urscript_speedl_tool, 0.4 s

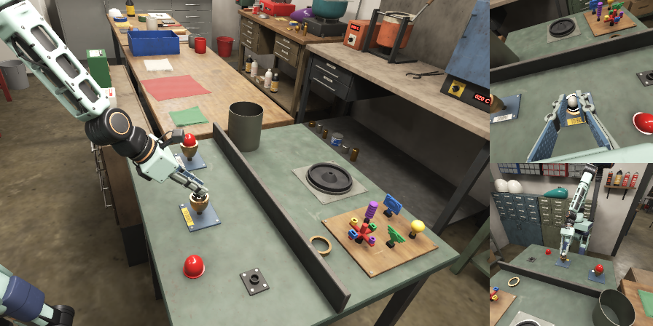R -84 527 624, 58 75 30, 46 0 -89, 22. Base. Camera 635, 5 58 81, 100 -8 0

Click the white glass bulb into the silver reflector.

speedl(in_tool([-0.022, 0.000, 0.028, 0.00, 0.00, 0.00]), a=5)
rq_move(232)
set_base([0.000, 0.000, 0.000])
